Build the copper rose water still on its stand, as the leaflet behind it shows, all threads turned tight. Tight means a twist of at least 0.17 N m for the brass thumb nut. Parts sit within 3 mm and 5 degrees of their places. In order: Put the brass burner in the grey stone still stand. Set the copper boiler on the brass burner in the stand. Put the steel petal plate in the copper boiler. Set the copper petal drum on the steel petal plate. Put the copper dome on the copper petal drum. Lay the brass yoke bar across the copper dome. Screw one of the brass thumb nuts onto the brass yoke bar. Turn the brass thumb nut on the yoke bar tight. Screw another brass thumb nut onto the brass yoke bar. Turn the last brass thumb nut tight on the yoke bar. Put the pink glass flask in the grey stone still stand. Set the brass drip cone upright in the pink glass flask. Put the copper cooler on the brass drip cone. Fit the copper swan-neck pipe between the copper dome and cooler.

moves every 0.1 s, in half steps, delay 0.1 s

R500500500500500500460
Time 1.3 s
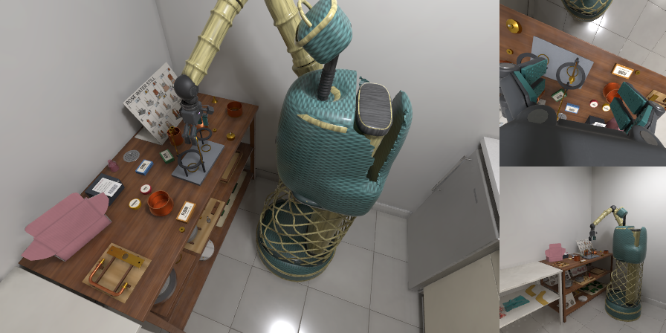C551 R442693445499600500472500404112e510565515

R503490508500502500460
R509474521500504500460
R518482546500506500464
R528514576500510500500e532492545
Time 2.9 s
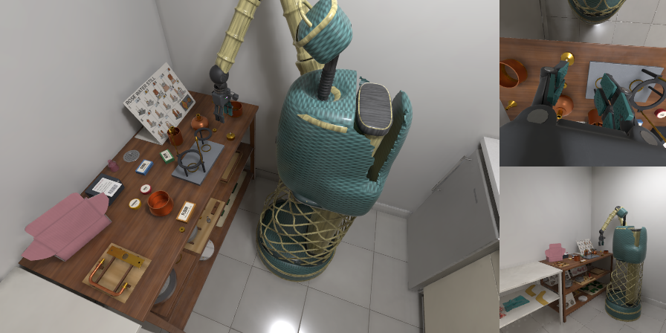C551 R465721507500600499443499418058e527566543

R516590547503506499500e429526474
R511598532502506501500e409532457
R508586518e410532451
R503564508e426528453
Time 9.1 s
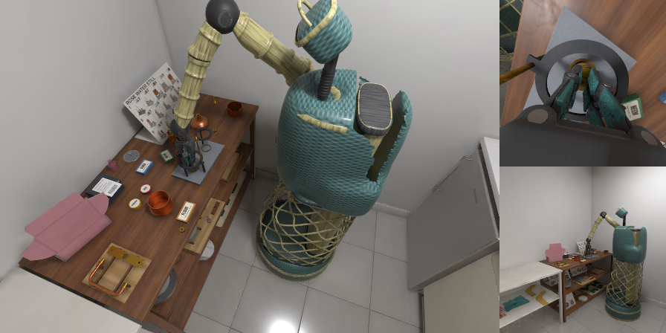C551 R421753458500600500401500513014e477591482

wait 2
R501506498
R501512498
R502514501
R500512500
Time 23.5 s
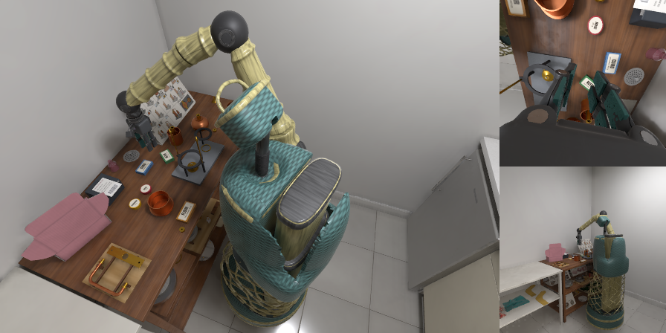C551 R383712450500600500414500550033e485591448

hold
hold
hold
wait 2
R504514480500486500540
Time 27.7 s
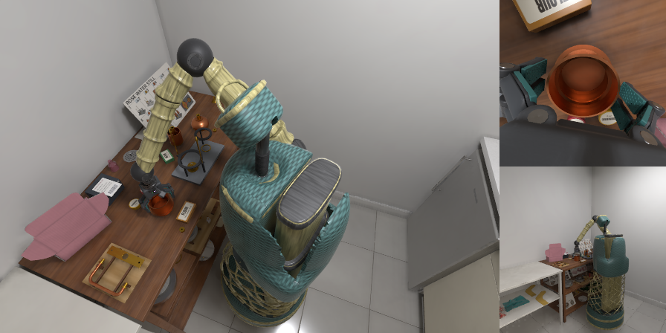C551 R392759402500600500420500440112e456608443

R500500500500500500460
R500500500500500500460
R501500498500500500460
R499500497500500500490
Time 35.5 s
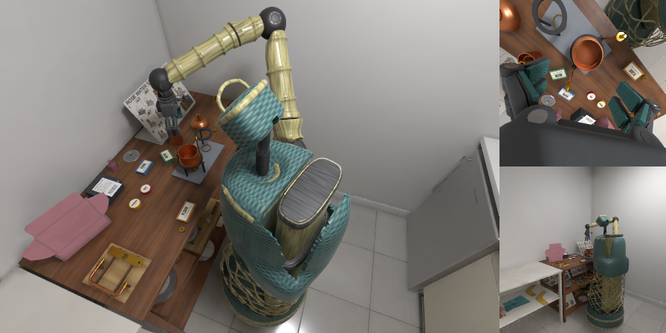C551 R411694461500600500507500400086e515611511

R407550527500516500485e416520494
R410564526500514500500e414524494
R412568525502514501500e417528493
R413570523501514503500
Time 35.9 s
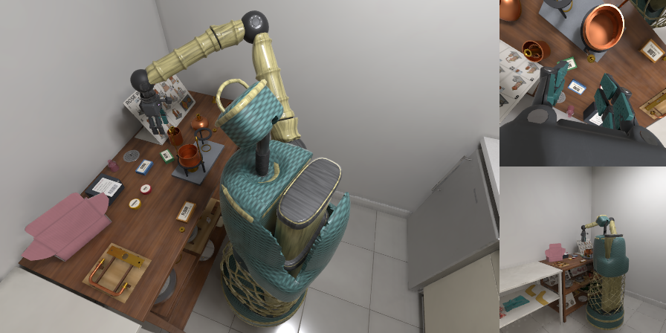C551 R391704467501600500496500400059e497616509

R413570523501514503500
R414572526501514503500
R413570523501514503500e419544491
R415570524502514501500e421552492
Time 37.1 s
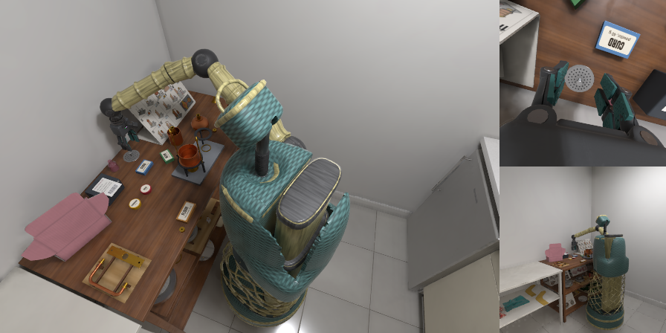C551 R337747483501600500466500406059e447651500

R463530511501506503500
R478518506
R488510504502502501500
R493508501
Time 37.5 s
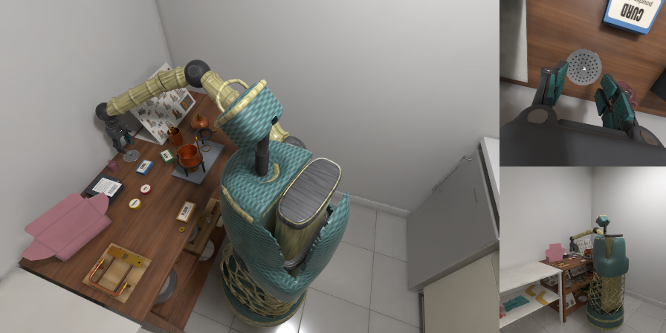C551 R330753485500600500463500407059e443656498

R496504500
hold
R500500500
hold
hold
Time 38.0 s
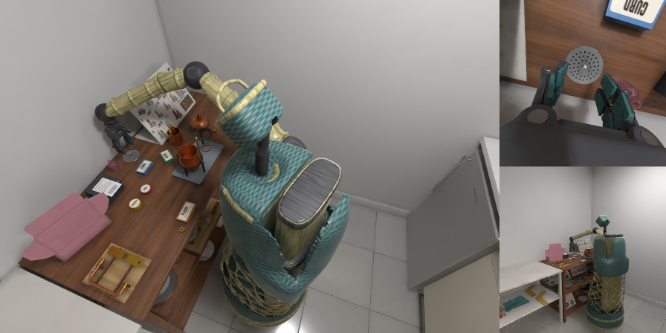C551 R329754486500600500462500407059e442657497

R506524496500500500482
R510544496
R508550497
R503538497e496520509
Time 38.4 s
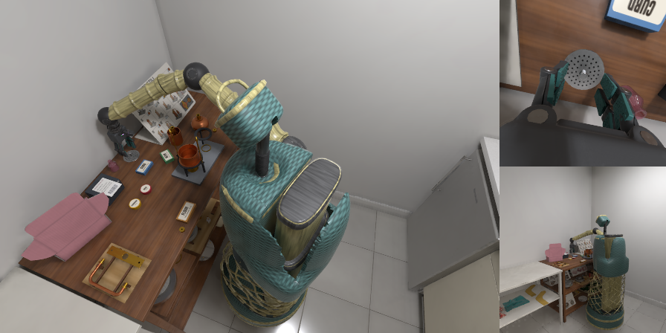C551 R330760485500600500462500407059e442658497

R501526496e497518507
R500518500
R500512500
R500506500
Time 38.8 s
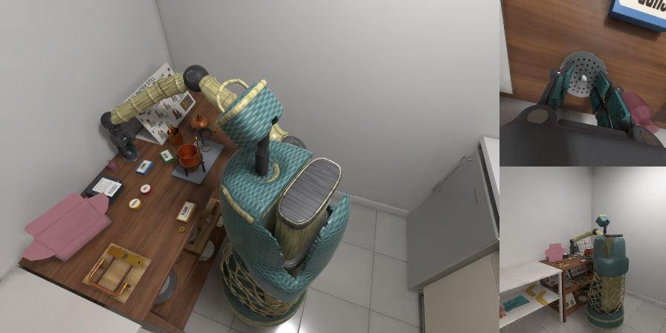C551 R330766485500600500462500407041e441662498

hold
hold
R501498498500500500460
hold
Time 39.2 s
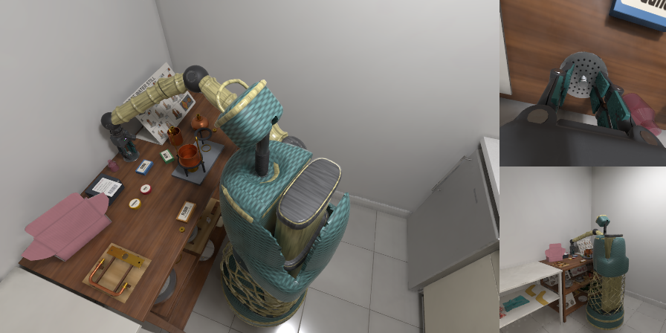C551 R331766485500600500462500407041e440662498

hold
R500500500
hold
hold
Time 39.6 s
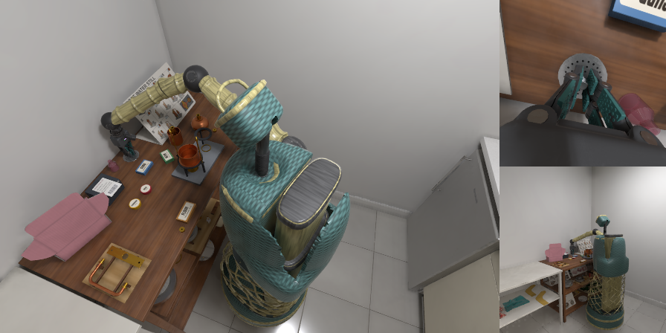C551 R331766485500600500462500407011e441662498

R500500500
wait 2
R500472500500504500500
R500442500500508500500
R500412500500510500500
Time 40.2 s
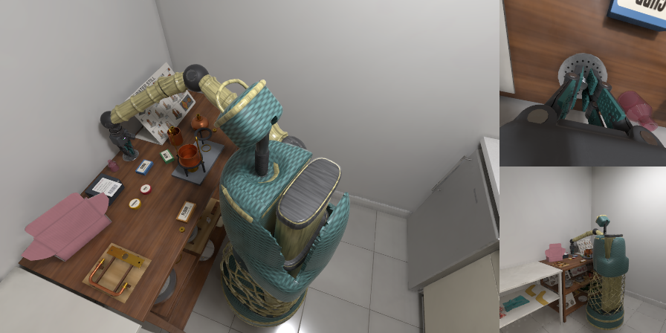C551 R330762485500600500460500408010e441661498

R501400498500512500500e520452493
R503392499500514500500e523450492
R508392497500516500500e523448490
R517394494500518500500e530442490
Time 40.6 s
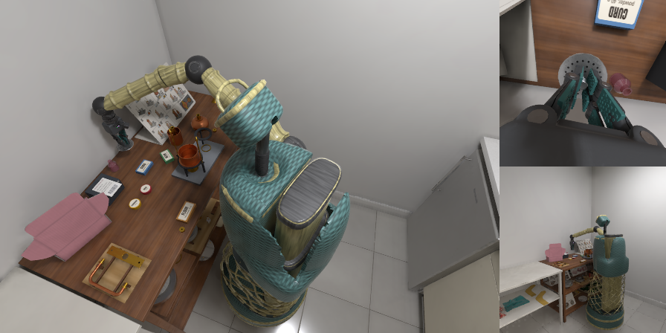C551 R331741485500600500452500412010e445650496

R532396491501520498500e538436491
R548406487499522497500
R561414483498524499500
R575426478500526500500
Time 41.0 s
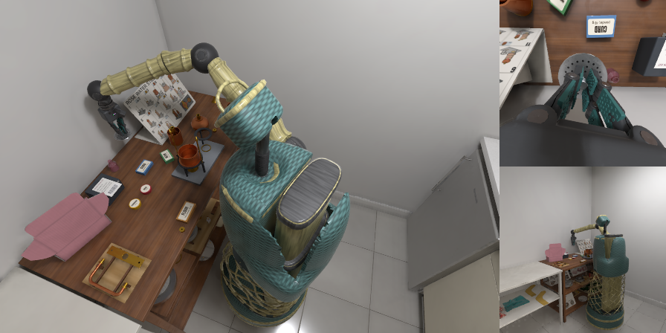C551 R339720482500600500439500421010e454636495

R587436477501528498500e577426501
R593446473499526497500e578434503
R593454473499526497500e582436500
R595458473499528497500e584438495
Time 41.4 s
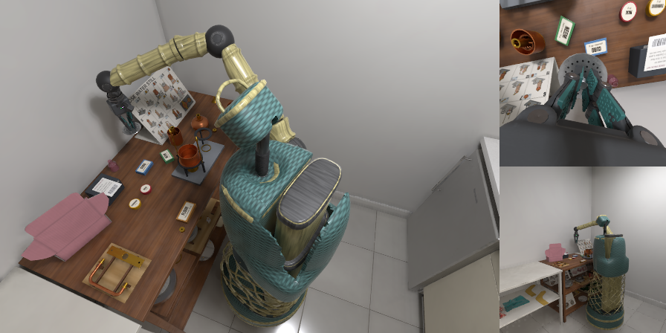C551 R357706477499600500424500435010e471620494

R597456472499528497500e586440489
R597456472499528497500e587444487
R597456472501528498500e590446484
R597456472501526498500
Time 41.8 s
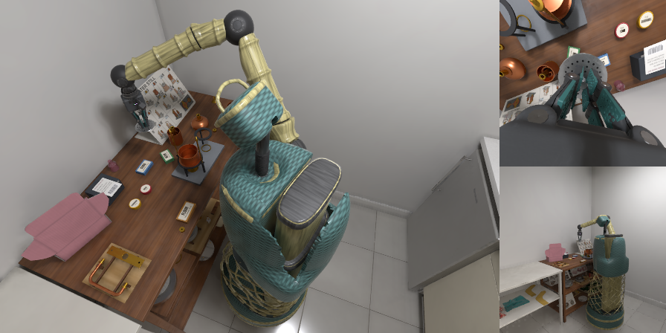C551 R381696470499600500411500454010e494604491

R597458472499526497500
R597458472498528499500e592458479
R597462474498528499500e594464480
R599476473499530497500e590470480
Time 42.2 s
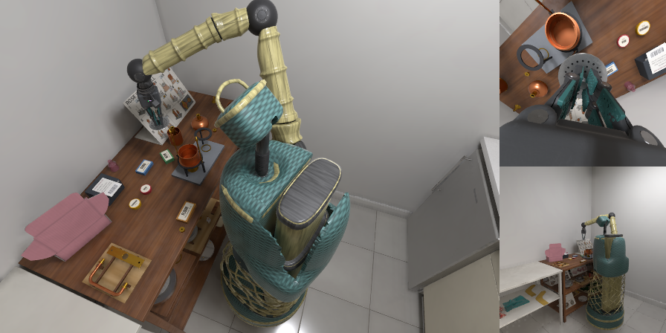C551 R399688465499600500404499471010e510596487

R598496470501534498500e584494512
R583534475501534498500e557518546
R562572486499530497500e526518538
R535598493499524497500e492508514
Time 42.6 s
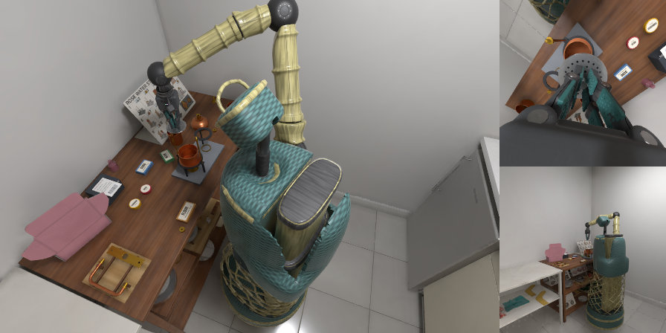C551 R420694459500600500400500497010e528595491

R516604493500518500500e470504499
R507602494500514500500e457504496
R503596499500512500500e450504495
R499576502500510500500
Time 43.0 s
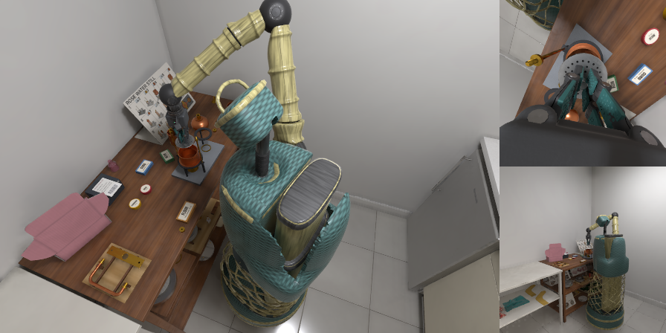C551 R422713458500600500400500508010e522595490

R500552500499508502500
R501532498
R501518498
R500512500
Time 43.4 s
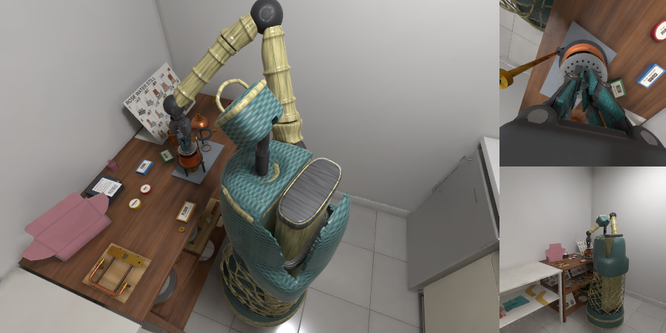C551 R422724458500600500401500512010e515596489

R498506499500502500500
R500502500
hold
hold
hold
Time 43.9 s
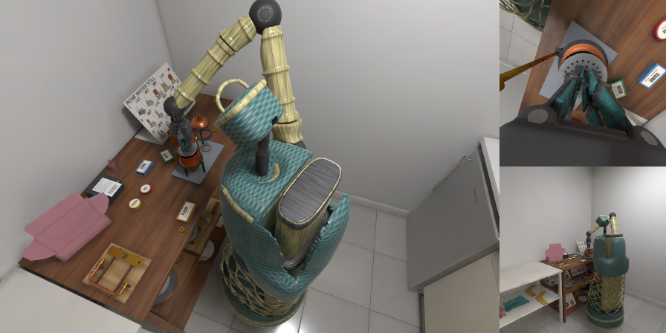C551 R422725458500600500401500513010e513596489

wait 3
R499504497
R500510496e490504503
R499512497e490506504
R500510500
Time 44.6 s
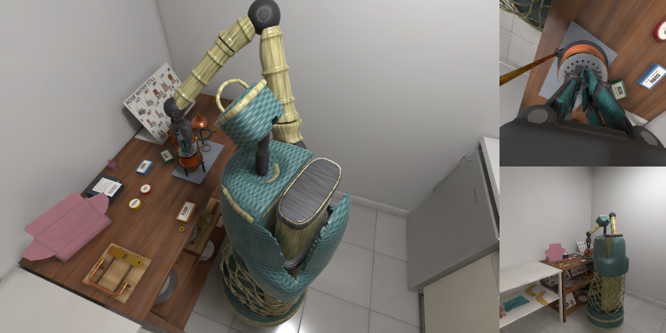C551 R422727458500600500401500513010e512596489

R500508500
R501506498
R501504498
hold
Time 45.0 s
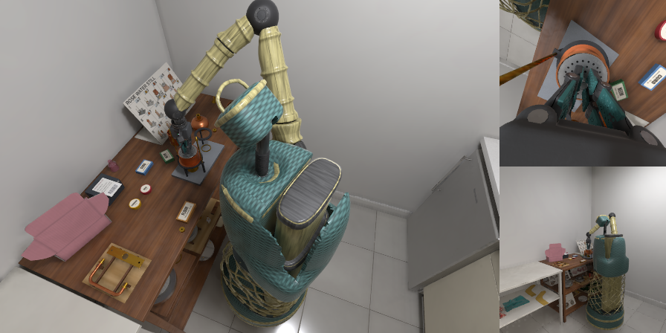C551 R422729458500600500401500513010e511597489

hold
R500508500
R500516500
R501518498
R499518497
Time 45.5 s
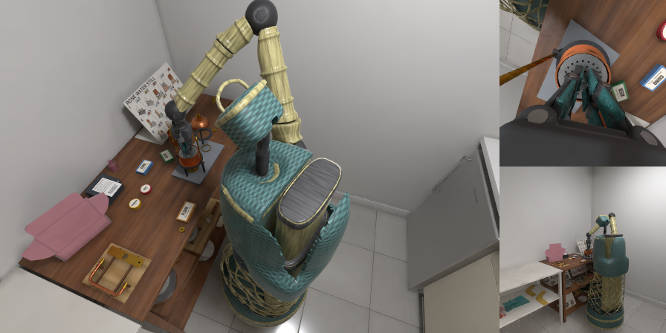C551 R422731458500600500401500513010e510597489

R499518497
R500518500e488506504
hold
R500502500
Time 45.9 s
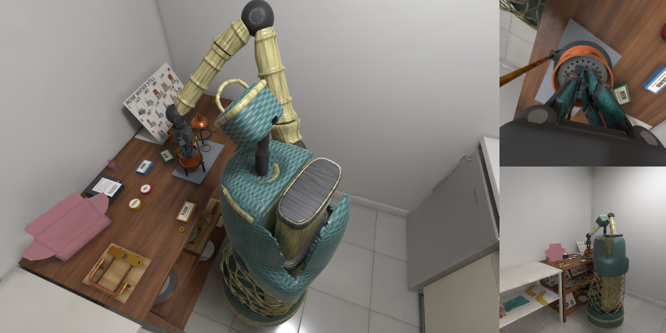C551 R422735458500600500401500513010e507598489

hold
hold
R500500500500500500519
hold
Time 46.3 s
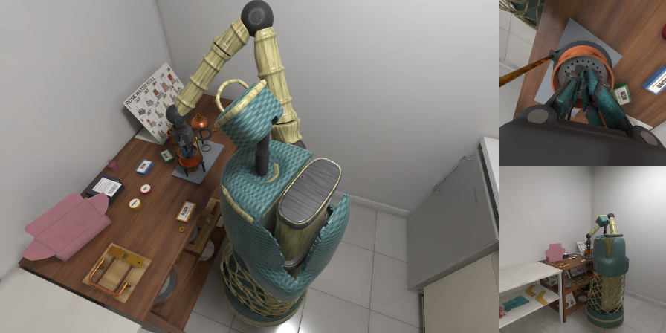C551 R422735458500600500401500513010e506598489

hold
hold
R500484500
R500458500
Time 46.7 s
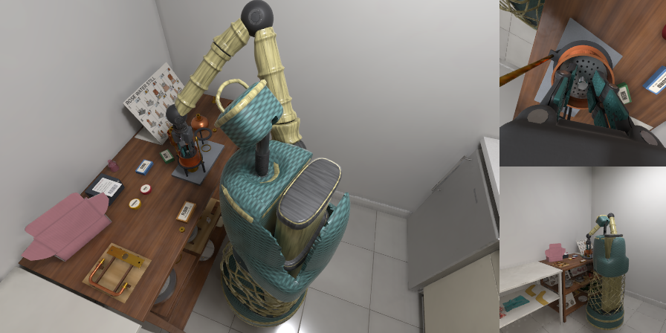C551 R422735458500600500401500513029e506598489

R500426500e549490502
R500404500e563488504
R502392505500498500500e569490504
R507390516e571492507
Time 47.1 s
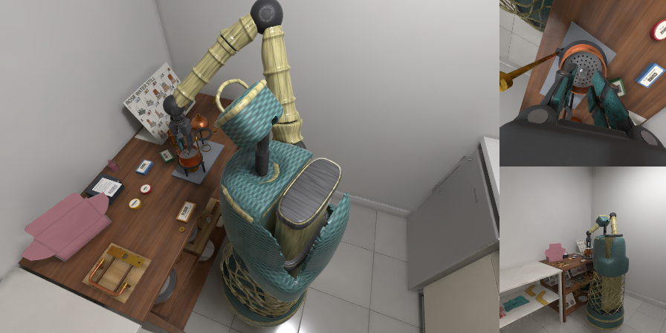C551 R422721458500600500401500513029e516595489

R516402536501496498540e572500518
R526422560501492498540e575516539
R535452581500488500540e573546577
R540488594498488499540e566558587
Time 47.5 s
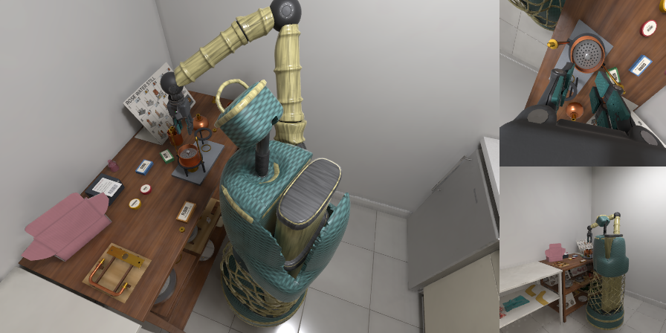C551 R425700465500600500400500510051e533596493

R542516599499488497540e557556572
R541532596501488498500e552550558
R540542594503488499500e550548552
R542546594503488499500e549550550
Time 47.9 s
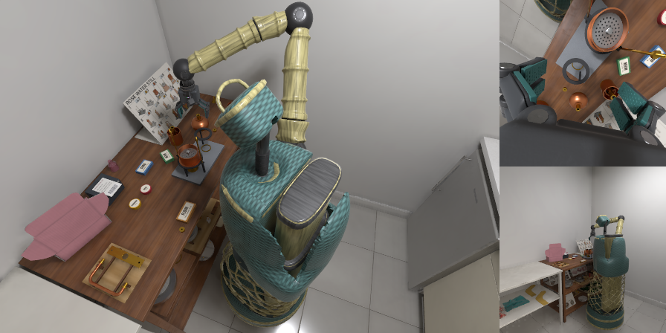C551 R435702488499600499400499499112e549611512

R543548597503488499500e550554548
R542548594503488499500e549554543
R542548594501488498500e548554541
R542546594501488498500e547554538
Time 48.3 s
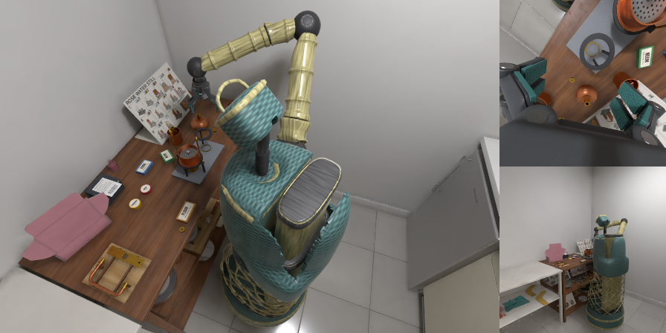C551 R444712509500600499400500490112e561623523

R542546594503488499500e547556534
R540548594502488501500e546556531
R540548594502488501500e543556528
R542548594503488499500e542556525
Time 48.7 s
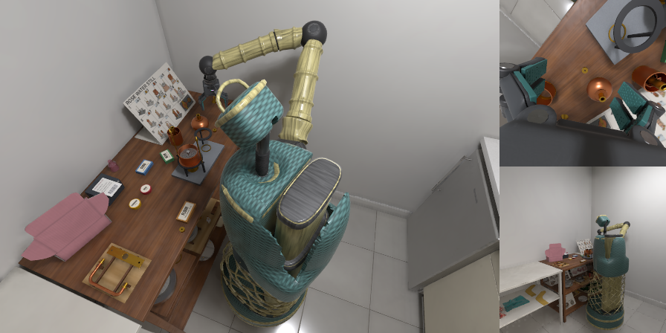C551 R452720527500600499402499482112e569632528

R542548594503488499500e538556524
R541546596503488499500e535554520
R542546594503488499500e532552517
R542546594503488499500e528550516
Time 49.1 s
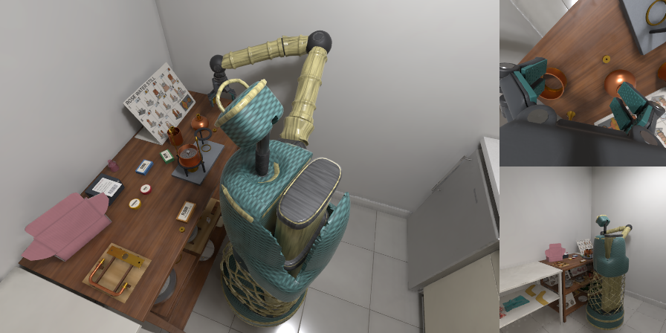C551 R461730547500600499404499473112e577645533

R542548594503488499500e524548516
R541548592501488498500e520544514
R533548578501490498500e514538512
R522546552502492501500
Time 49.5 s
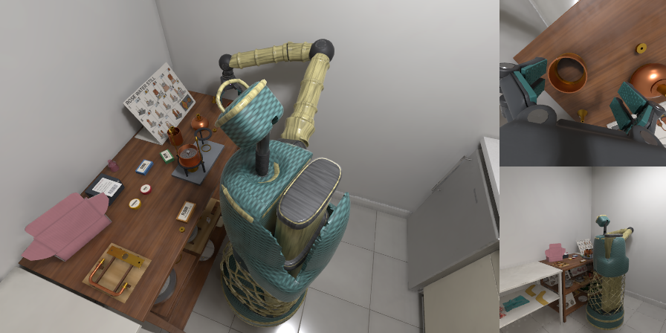C551 R471742570500600499407500464112e584658537

R511540526
R504528510
R501516503
R500510500
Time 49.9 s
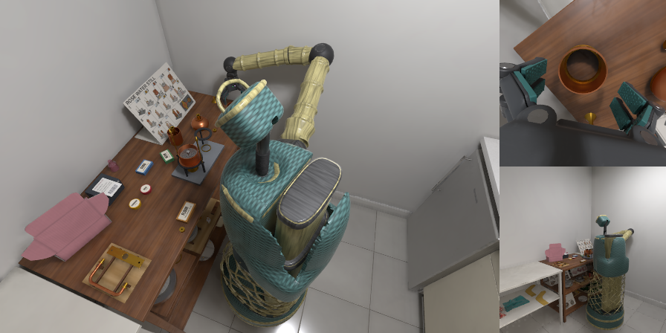C551 R474749575500600499408499462112e584660538

hold
hold
hold
hold
R499500497
